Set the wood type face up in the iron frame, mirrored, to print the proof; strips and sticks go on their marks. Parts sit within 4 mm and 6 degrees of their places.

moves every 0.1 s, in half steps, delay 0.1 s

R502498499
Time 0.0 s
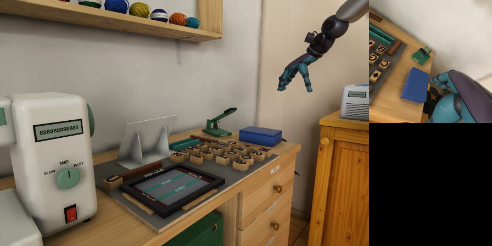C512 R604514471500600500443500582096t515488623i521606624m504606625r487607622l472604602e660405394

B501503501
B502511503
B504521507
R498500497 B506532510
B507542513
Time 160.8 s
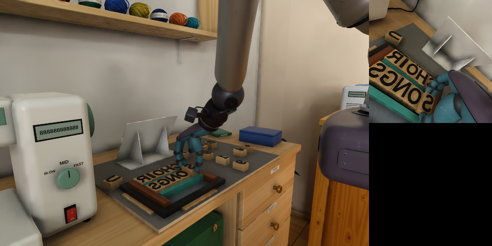C512 R500564402501600501428500569038t516519624i524572625m506572626r490543556l478542551e521436341

hold
R502500504
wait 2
R502496499t500506499i500497499m500497499
Rt501500500i499500500m500499500
Rt500498500i500502500m500502500
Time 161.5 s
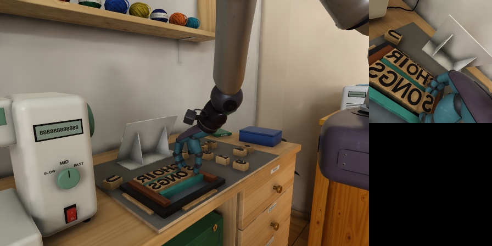C512 R500565403501600501428500569038t515519624i524572625m506572626r490543556l478542551e520437341

Rt500496500i500504500m500504500
Rm500504500
Rt500499500m500504500r500499501l500499501
Rt500501500i500501500r500499502
Rm500501499r500498506l501498505
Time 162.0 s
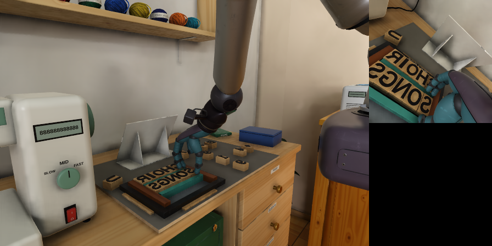C512 R500564403501600501428500569046t516515625i524576625m506577626r490542557l478541551e521437341

R504490509t499498500i500504500m500503499r500499504l501499503
R508474525r500498504l501499505
R514468553r500498503l500499504
R522476586t500499500r500499503l500499504
R527488614498502501500r500500502l500500502
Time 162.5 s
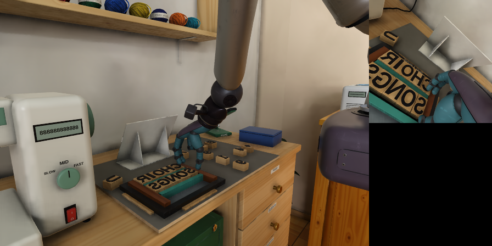C512 R501561408501600501428500569051t515514625i524580625m506580625r490539563l478539558e524433349

R532494630e521504615
R533496634r500501501
R533498634r500501501
R533498634r500501501
R534498635501502502500r500500501
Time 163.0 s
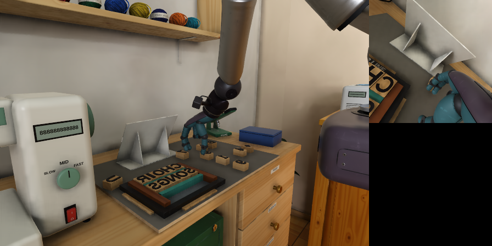C512 R508560439501600500429501570052t515513625i524580625m506580625r490540565l478539559e530434374

R533498634e531530593
R532498630e527536582
R528506612
R521518585
R513522551
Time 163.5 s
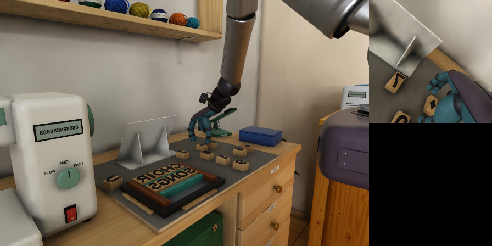C512 R514561463500600500429500571052t515513625i524580625m506580625r490540566l478539559e536442391

R506516524
hold
hold
hold
hold
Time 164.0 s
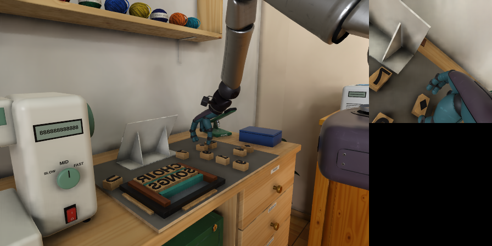C512 R514563468500600500429500571052t515513625i524580625m506580625r490540566l478539559e536444394

hold
R501498497
hold
R501498497
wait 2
R503506497
R502516495
R502522495
R500522496
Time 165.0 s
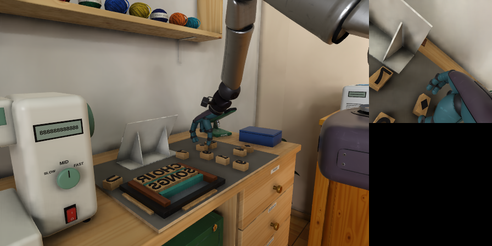C512 R514565467500600500429500571052t515513625i524580625m506580625r490540566l478539559e535446394

R501514497
hold
hold
hold
Rt500505500i500495500m500495500
hold
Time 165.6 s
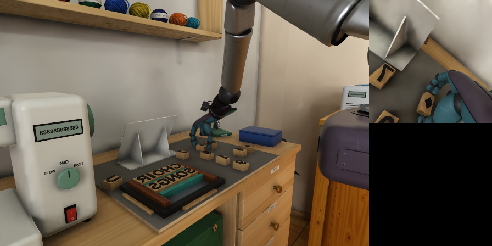C512 R514568467500600500429500571050t515514625i524579625m506579625r490540566l478539559e535447395

Rt500505500i500495500m500495500
Rt500504500i500495500m500495500
Rt500504500i500495500m500495500
Rt500499500i500498500m500499500
Rt500505499
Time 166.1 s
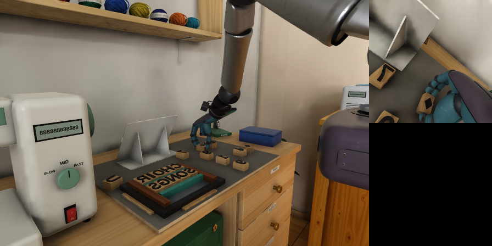C512 R514568467500600500429500571040t515518625i524573625m506573625r490540566l478539559e535447395

Rt501510498i499498499m500498499r500500498l501500498
Rt501513498i499496499m500495499r500500497
Rt501511498i499495499r500500497l501500497
R501486497i499493499m500493498r500500497
R500464496r500500497l500500498
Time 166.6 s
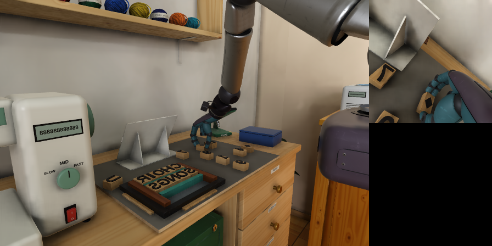C512 R514567467500600500429500571038t515521624i524573625m506573625r490540562l479539556e535447395

R496448476t500511498r500500497l500500498
R489450444
R479464411m500495499r500501497l500501498
R472480390
R470492380l500501498e475468422
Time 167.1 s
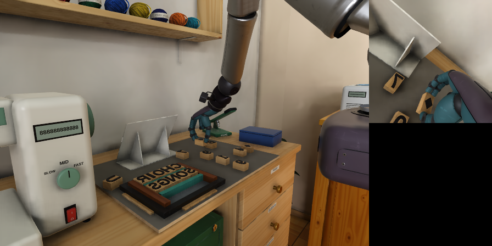C512 R511559454500600500429499571038t515520624i523573625m507573625r491540558l479540553e535436385

R470498376r499501498l500501498e468476416
R470500376e468480411
R470500376e471484408
R470500376t501511498r500502499e473488403
R473500377e475490397
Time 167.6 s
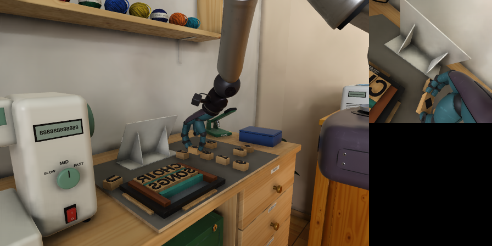C512 R504558428500600500429500571038t515520624i523573625m507573625r490542556l478541551e529432365

R471498377e480492393
R471498377e488494390
R470498376e495498387
R470500376e500500384
R471500377e506502382
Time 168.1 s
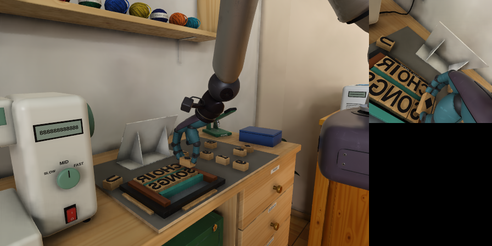C512 R497558401500600500429500571038t515520624i523573625m507573625r490543556l478541551e526430340

R473500377e515504383
R472498379498498501500e522506384
R474498385e529508390
R476500399e529510405
R481504421
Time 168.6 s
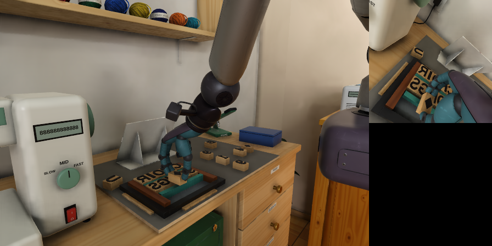C512 R491558376500600500429500570038t515520624i523573625m507573625r490543556l478541551e531432316

R489506448
R495504474
hold
hold
hold
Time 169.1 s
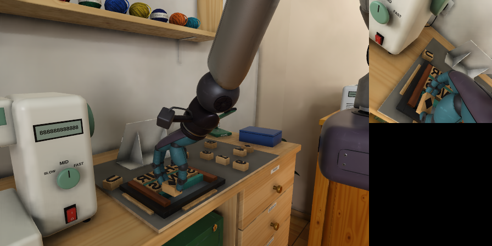C512 R489559369500600500429500570038t515520624i523573625m507573625r490543556l478541551e532433309

hold
hold
R503498503t502511498i500495499m499494498
hold
hold
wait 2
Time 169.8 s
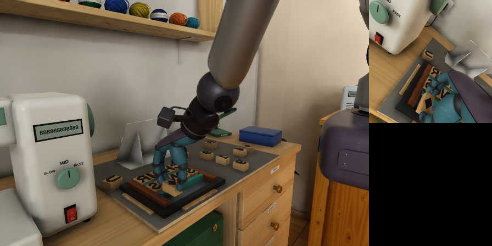C512 R489559369500600500429500570038t516520624i524573625m506572625r490543556l478541551e532433310

R500502500
R499506498502498499500
R499514498
R500520500t500511498
R502518499
R501512502
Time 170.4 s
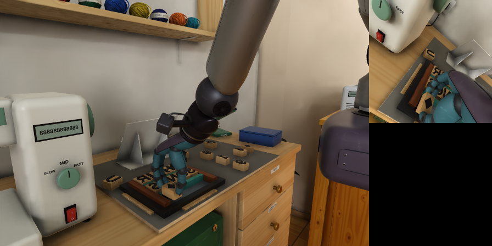C512 R489562369500600501428500570038t516520624i524573625m506572625r490543556l478541551e530436309

R499504503
R494502507
R492500508
R491500508
hold
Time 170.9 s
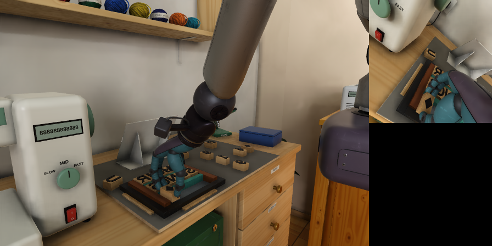C512 R487563370500600501428500570038t516520624i524573625m506573625r490543556l478541551e529437310

R499500503
R501504502
R503508501t499511498
hold
R502504499
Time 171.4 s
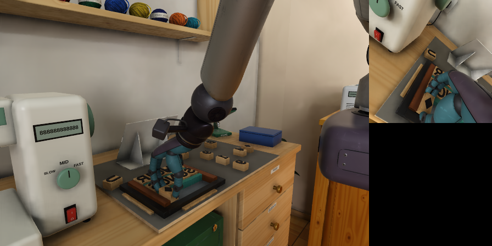C512 R487564370500600501428500569038t515520624i524573625m506572625r490543556l478541551e527438310

hold
hold
hold
R503496501t500509499i500496500m500496499
Rt500503500i500499500m500499500
Rt500499500i500501500m500501500
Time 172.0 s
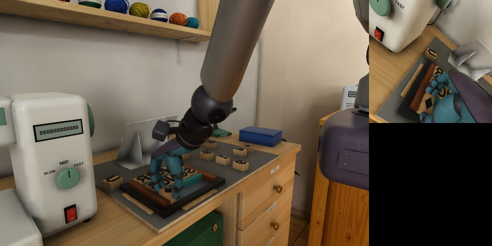C512 R487564370500600501428500570038t514519624i524573625m506573625r490543556l478541551e527438310

Rt500497500i500503500m500503500
hold
hold
Ri500501500m500501500r500499502l501498502
Rt501500500r500498506l500498505
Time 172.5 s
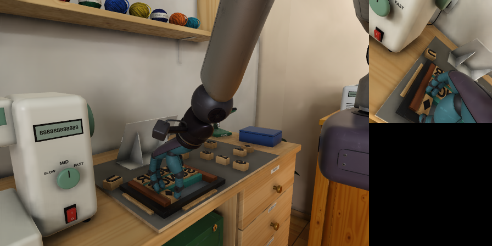C512 R487564370500600501428500570044t514517624i524576625m506576625r490543556l479541552e527438310

R508490508t501497500i500504500m500504500r500499504l500498505
R517474519i500504500r500499502l500500502
R534468544t500497500r500500502l501500502
R557476571
R573488595r500500502
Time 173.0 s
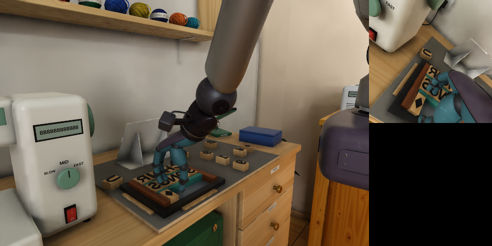C512 R492560377500600501428500569051t515514624i524580625m506580625r490541562l479539557e529434316

R583496606r500500502l500500502e477490599
R584500610r500500502e477498603
R586500609500502500500r500500502l500500502e479502609
R586500609e486504615
R588498608r500499501e494506618
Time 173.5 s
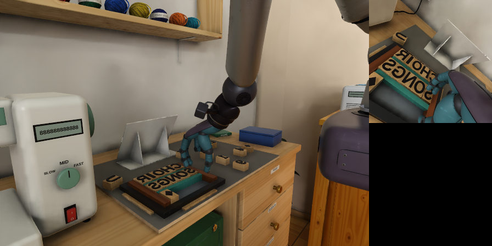C512 R509560400500600500429500570052t515513624i524580625m506580625r490541565l479539560e524432340

R588500608r500499501e499510618
R587498611e505514618
R587498611e512516614
R587498611e518520612
R588500608500502500500e523522610
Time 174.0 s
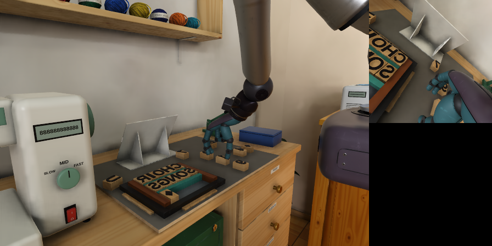C512 R527560424500600500429500570052t515513624i524580625m506580625r490540566l479539560e526435365

R586498609e528524606
R586498609e532528599
R583500606e534530594
R574506592e529534583
R555518568e520538567
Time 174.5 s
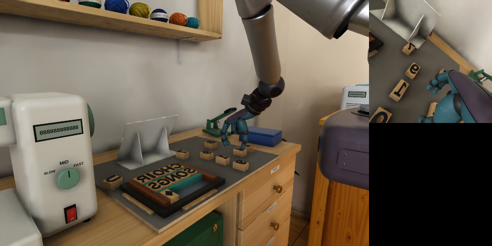C512 R545560447500600500429500571052t515513624i524580625m506580625r490540566l479539560e532441386

R535522541e509534546
R515516520
hold
hold
hold
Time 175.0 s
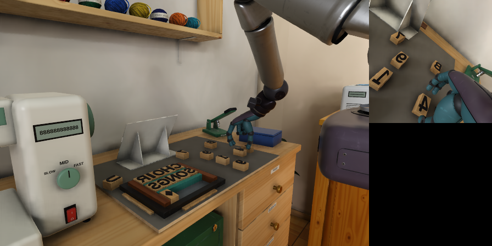C512 R549563452500600500429500571052t515513624i524580625m506580625r490540566l479539560e533445392

hold
hold
hold
R501500497
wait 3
R502514499
R502528499498498501500
R502526499
R502514499
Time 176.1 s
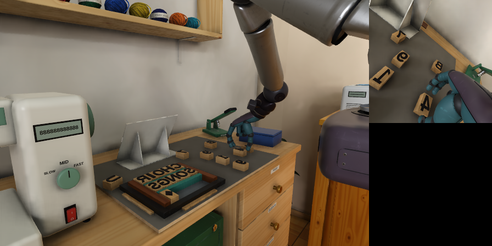C512 R549567452500600500429500570052t515513624i524580625m506580625r490540566l479539560e533448394

hold
R502500499
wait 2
Rt500505500i500495500m500495500
hold
Rt500505500i500495500m500495500
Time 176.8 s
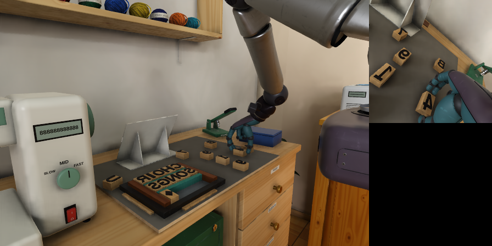C512 R549568452500600499429500570044t515517624i524576625m506576625r490540566l479539560e533449395

Rt500504500i500495500m500495500
Rt500504500i500495500m500495500
Rt500499500i500498500m500498500
Rt500505499l500500499
Rt501510498i499497499m500498499r500500498l500500498
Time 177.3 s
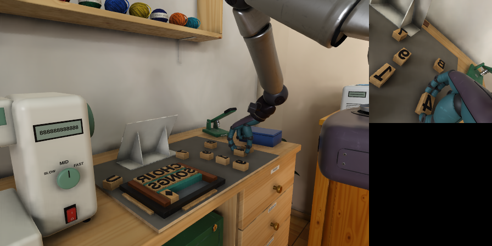C512 R549568452500600499429500570040t515518625i524572626m506573625r490540566l479539560e533449395

Rt501513498i499495499m500496499r500500497l501500497
Rm500495498r500500497
R501486497i499493499m500494498r500500497l501501497
R498462494r500500497
R486446478r500500497l500500498
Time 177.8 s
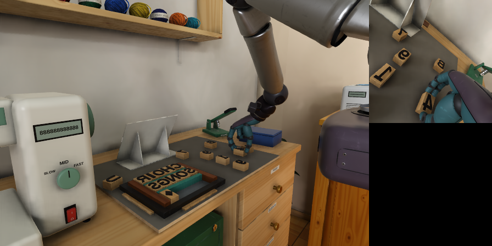C512 R549566452500600500429500570038t515520624i524572625m506572625r490540561l479540555e533447394

R464450448t501512498r500500497l500500498
R445466417e479450415
R432482398r500501498l500501498e470460406
R427492392e469468402
R425498391e473472401
